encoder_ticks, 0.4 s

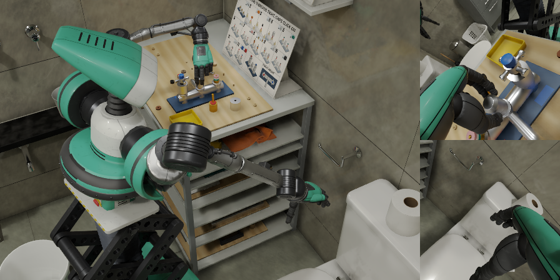R joints 25 146 -51 128 -7 13 129, 362 -468 933, 0 0 -100, 100 0 0, 96, tips 15 -12 123, 21 106 124, 4 106 125, -13 107 122, -28 104 102. L joints 105 43 -95 61 130 -100 -103, 544 251 939, 0 0 -100, 56 83 0, 29, tips 15 -21 125, 25 -65 126, 6 -66 125, -10 -43 56, -22 -42 50. Torso joints 199. Base. Camera -407 -1041 2045, 45 59 -67, 77 -63 -4
2334,3715,1467,3501,1969,2196,3512,96,15,-12,123,21,106,124,4,106,125,-13,107,122,-28,104,102,3245,2539,969,2739,3522,905,874,29,15,-21,125,25,-65,126,6,-66,125,-10,-43,56,-22,-42,50,199,0,0,2048

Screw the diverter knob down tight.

2333,3712,1467,3499,1968,2196,3511,96,15,-12,123,21,106,124,4,106,125,-13,107,122,-28,104,102,3267,2744,958,3022,3459,1255,1377,35,15,-21,125,24,-71,126,6,-70,125,-10,-43,59,-22,-42,53,200,0,0,2048
